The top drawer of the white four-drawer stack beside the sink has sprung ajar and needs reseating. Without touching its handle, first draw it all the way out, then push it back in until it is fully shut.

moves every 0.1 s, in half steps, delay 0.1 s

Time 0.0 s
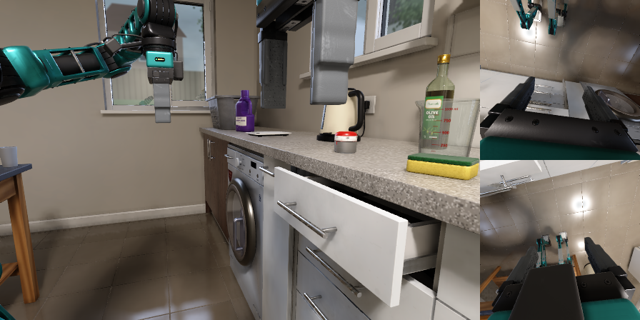C510 R513492312500600500529500404094e483448246 L458497388500600500471500596094e408455441

hold
L506502504502504500500
L518506509504512498500
L533512518506522496500
L551518526508532494500
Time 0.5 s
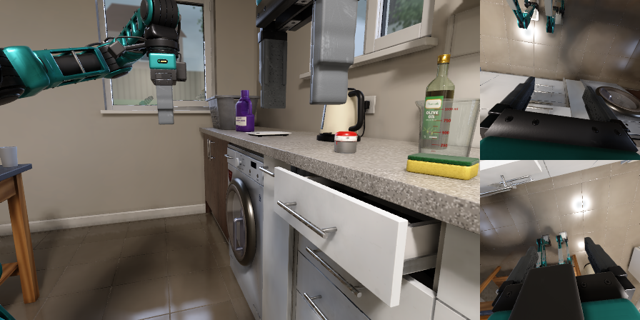C510 R513492312500600500529500404094e483448246 L462499390502600503480498598094e410455440

L566524535512544495500
L576528540514552493500
L584530542514554491500e524512491
L586532542516556491500e525510489
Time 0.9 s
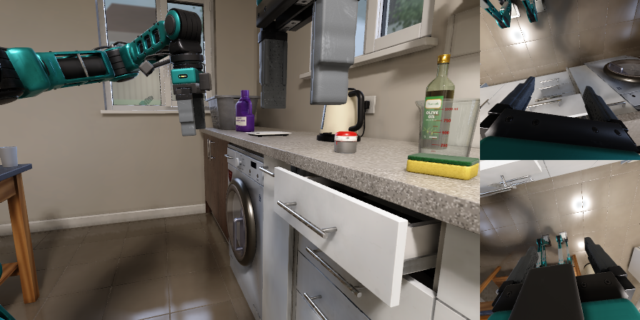C510 R513492312500600500529500404094e483448246 L479505399509599510517488598094e416458438

L586534542517558489500e525514489
L584534542517556489500e522518491
L584534542516556491500e522520491
L584538540516556491500e520520491
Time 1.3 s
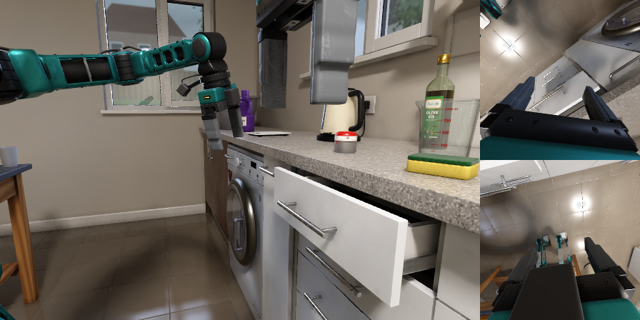C510 R513492312500600500529500404094e483448246 L497512408521596516555475580094e422462436

L584542538515556489500e523522489
L582542536515556489500
L575542532514554491500
L563540527514546491500
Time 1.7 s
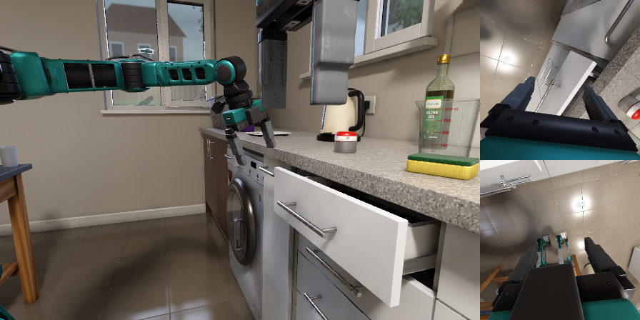C510 R513492312500600500529500404094e483448246 L517523417535593515582462543094e427468433

L549532518510536492500
L531520512506524494500
L518512507504512496500
L508504502502504498500
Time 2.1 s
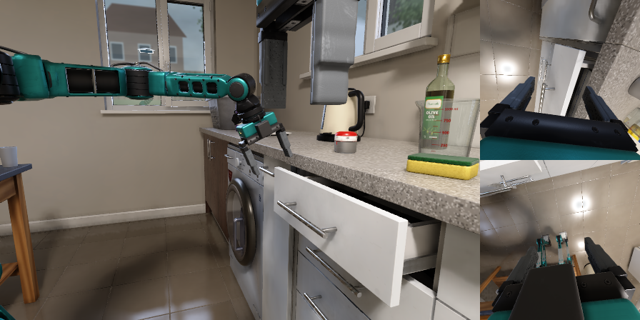C510 R513492312500600500529500404094e483448246 L523527419540591513586458527094e430472431

hold
hold
L502502502
L506512502
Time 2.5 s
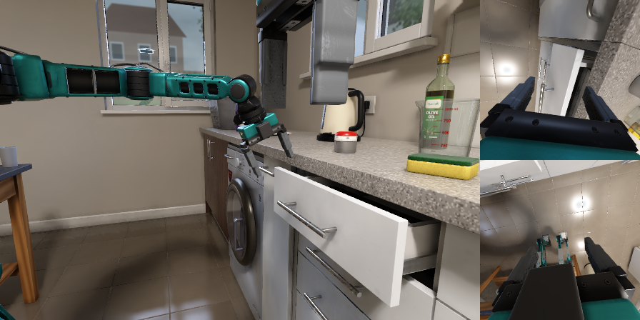C510 R513492312500600500529500404094e483448246 L523527419540591513586458527094e430472431

L512524503
L522538503500502500500
L526546503
L522546505e521518481
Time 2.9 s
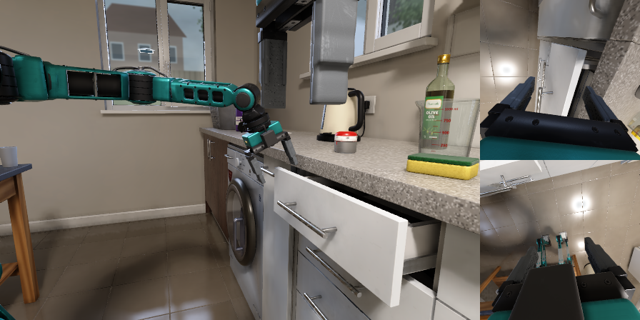C510 R513492312500600500529500404094e483448246 L527535420540591513587458527094e434476428

L514540505
L498530498
L482522493
L460512490
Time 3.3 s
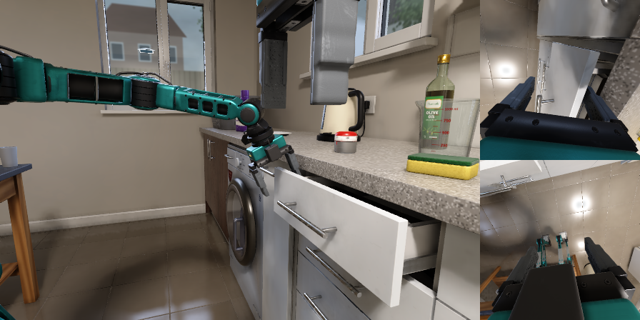C510 R513492312500600500529500404094e483448246 L527542420540591513587458527094e434479427

L441504483498500502500
L417502476498500508500
L401500471495500514500e452484538
L393498469493500520500e452482536
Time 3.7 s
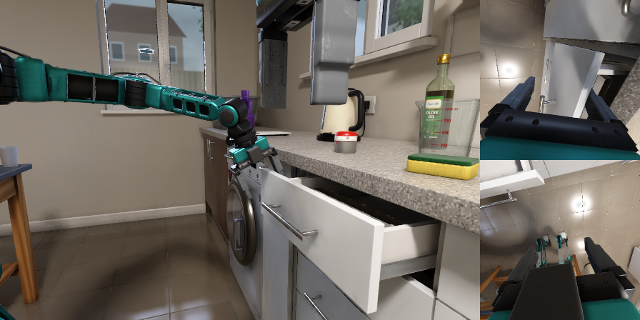C510 R513492312500600500529500404094e483448246 L509542414535593511589463527094e424476436

Re500500500 L389496469493500524500e457484528
L389494467493500528500
L389492467490500532500
L389492467490500534500
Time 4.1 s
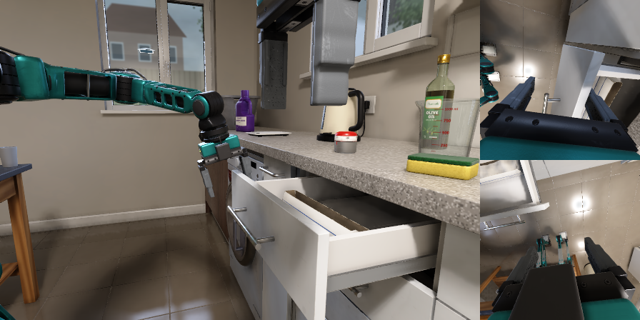C510 R513492312500600500529500404094e483448246 L485540407516599505594484529094e415473441

L387490467490500534500
L387490467490500532500e465488514
L389490467490500532500
L389490467491500530500
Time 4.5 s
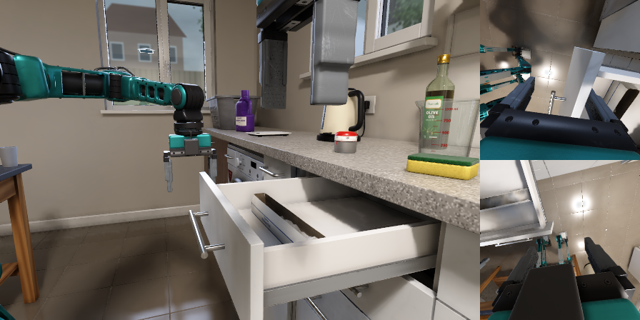C510 R513492312500600500529500404094e483448246 L464538401495600499595505529094e408471444

L391490467493500526500
L397492469495500518500
L407496471495500512500
L425498478
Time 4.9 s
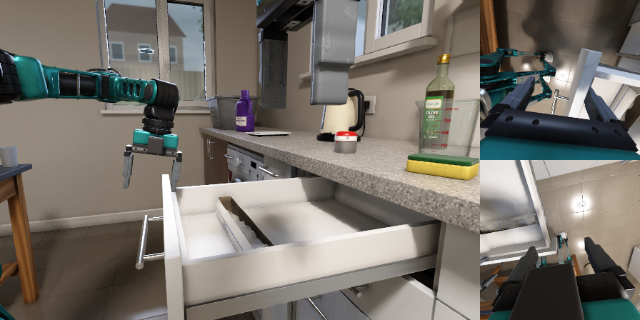C510 R513492312500600500529500404094e483448246 L439536393481598494594520529094e398473447

L445500483e472496505
L467500488500500502500
L480500493
L490500498
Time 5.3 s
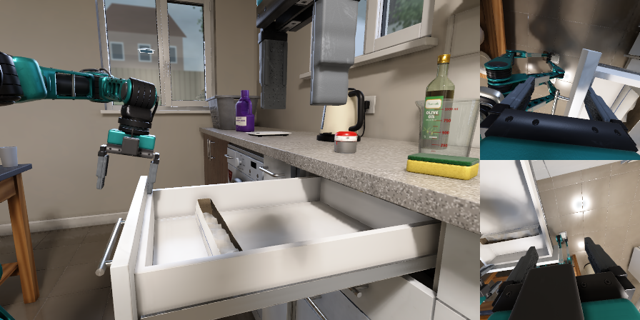C510 R513492312500600500529500404094e483448246 L433536391481598494594520529094e394472448

hold
hold
L500500500
hold
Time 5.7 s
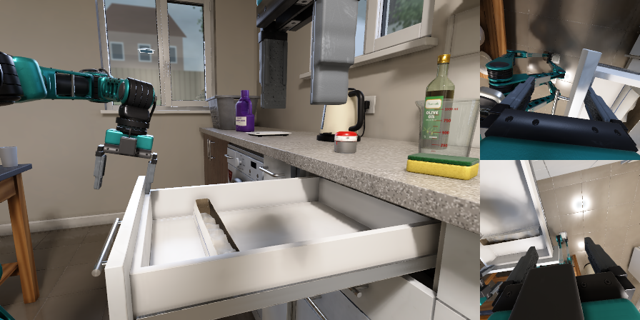C510 R513492312500600500529500404094e483448246 L432536391481598494594520529094e393472448

L496500498
L490500498
L486500495
L498500500500500500500
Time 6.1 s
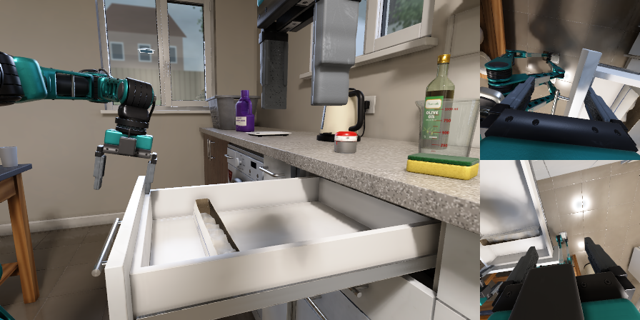C510 R514493313500600500529500404094e483448246 L432536391482598495594519529094e393472448

hold
L498498500500500504500
hold
hold
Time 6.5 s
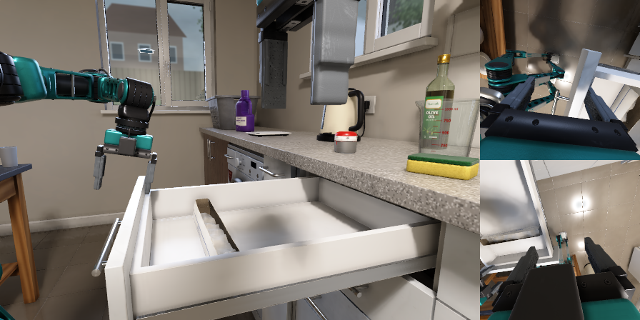C510 R513492312500600500529500404094e483448246 L432536391481598495594520529094e393472448

hold
L508500502500500498500
L520498505502500492500
L539502512505500482500
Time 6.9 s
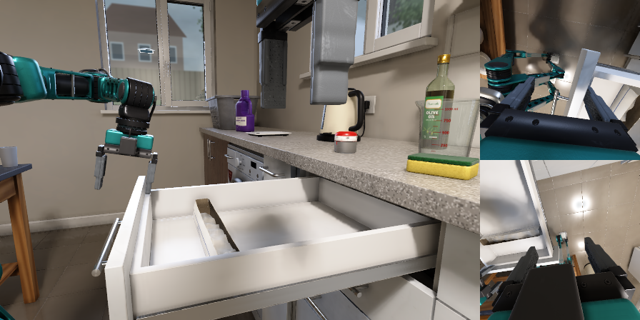C510 R513492312500600500529500404094e483448246 L434536391483599495594517529094e394472448

L553508517507500476500
L559510517507500472500
L559508517507500472500
L549504516507500476500
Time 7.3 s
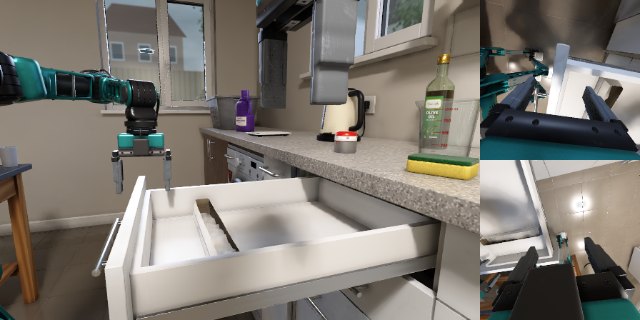C510 R513492312500600500529500404094e483448246 L448538396505600501595495529094e394473448

L541500514507500480500
L545494512507500480500
L561490517507500474500e510492496
L579488524507500470500
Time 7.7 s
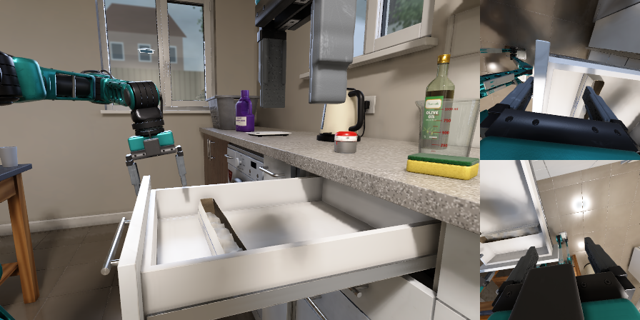C510 R513492312500600500529500404094e483448246 L457537398518598506594481528094e396473447

L589486526510500466500
L593486529510500462500
L593486529510500462500
L591486528512500465500
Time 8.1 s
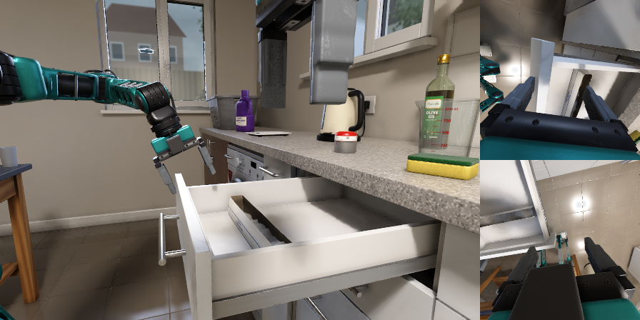C510 R513492312500600500529500404094e483448246 L476534404544589513585454526094e399474447

L591486528512500465500
L591486528510500464500e526506491
L591488528510500466500e528508493
L591488528510500464500e530514491
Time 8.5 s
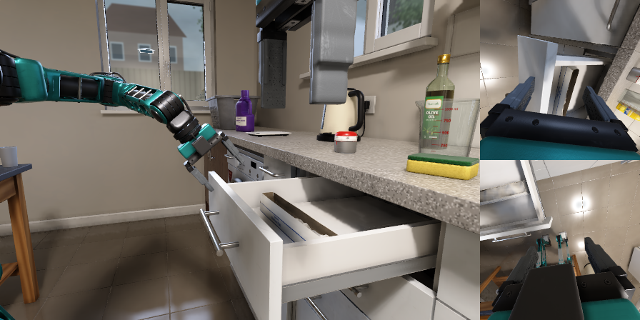C510 R513492312500600500529500404094e483448246 L496531411565573520570431521094e405476445

L591490526510500464500
L591490526512500467500
L591492526512500465500
L593492529510500464500
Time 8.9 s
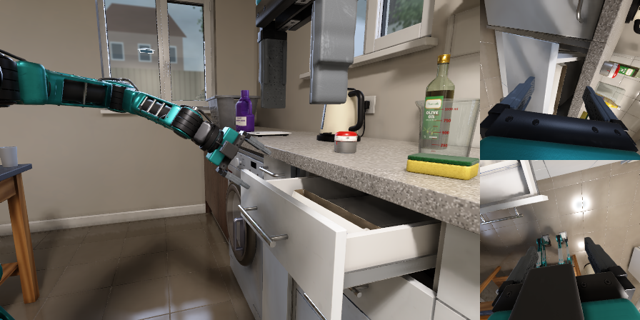C510 R513492312500600500529500404094e483449246 L519529418584547526545412514094e413481442

L593494529510500464500
L597494531512500465500e550540466
L599494531512500467500
L589494526509500470500
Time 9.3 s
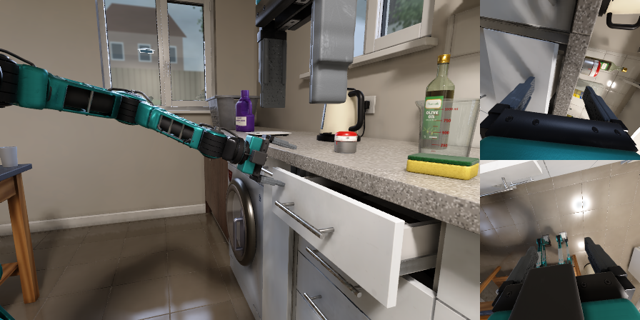C510 R513492312500600500529500404094e483448246 L539528424593525529524403507094e423491435

L575496524507500476500
L555498517505500484500
L537500512502500490500
L526500507
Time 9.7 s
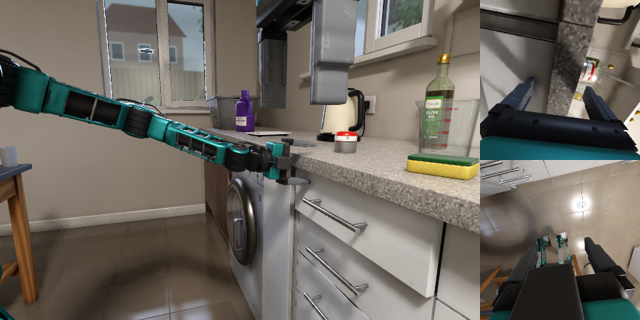C510 R513492312500600500529500404094e483448246 L552527427595511529510401503094e431498426

L520500507
hold
L502500500
hold
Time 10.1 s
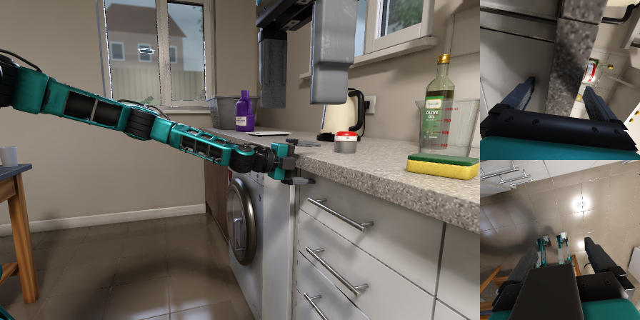C510 R513492312500600500529500404094e483448246 L554528428595511529510401503094e433498425

hold
hold
hold
L482500495
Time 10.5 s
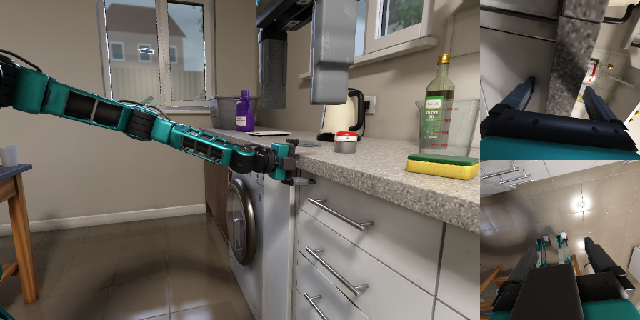C510 R513492312500600500529500404094e483448246 L553527428595511529510401503094e433499425

L462500490
L441500485
L423500476
L413500474e442494543
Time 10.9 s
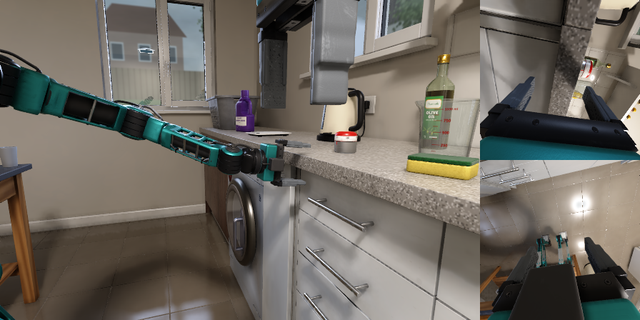C510 R513492312500600500529500404094e483448246 L541528424595511529510401503094e423498432

L415500476e444492537
L435500481e457496526
L457500486e473498515
L478500493
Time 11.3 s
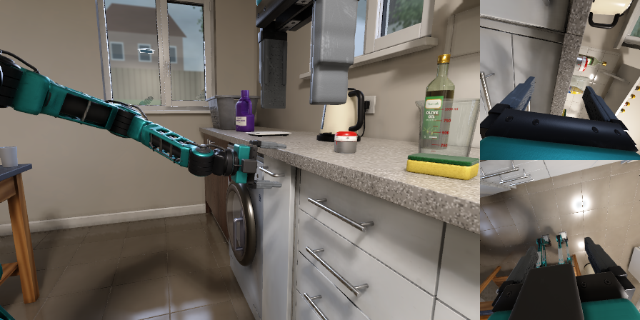C510 R513492312500600500529500404094e483448246 L526528420595511529510401503094e414497438

hold
hold
hold
hold
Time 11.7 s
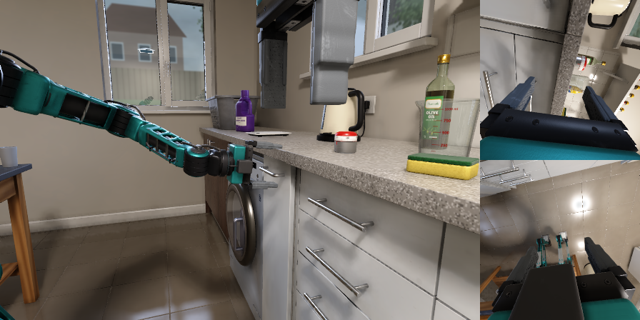C510 R513492312500600500529500404094e483448246 L525528420595511529510401503094e413497439

hold
hold
hold
hold
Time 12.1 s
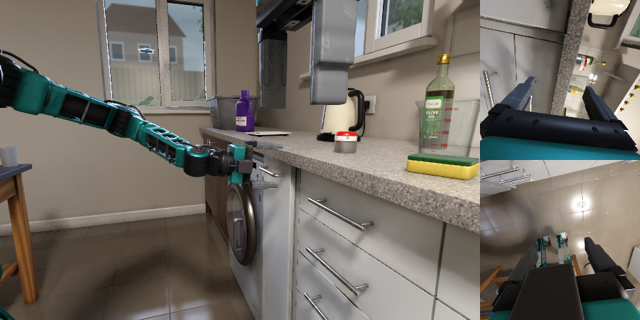C510 R513492312500600500529500404094e483448246 L525528420595511529510401503094e413497439

hold
hold
hold
hold
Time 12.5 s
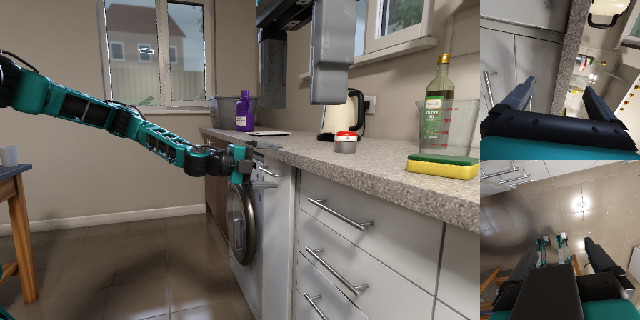C510 R513492312500600500529500404094e483448246 L525528419595511529510401503094e413497439

hold
hold
hold
hold
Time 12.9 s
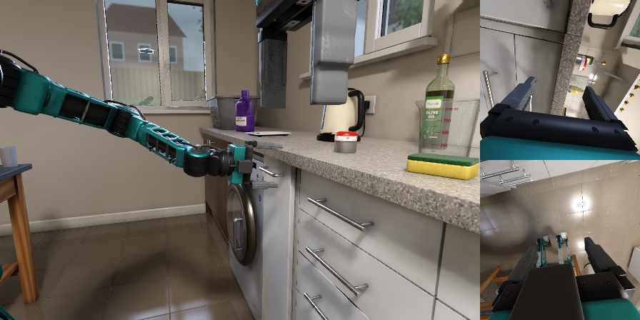C510 R513492312500600500529500404094e483448246 L525528419595511529510401503094e413497439

done
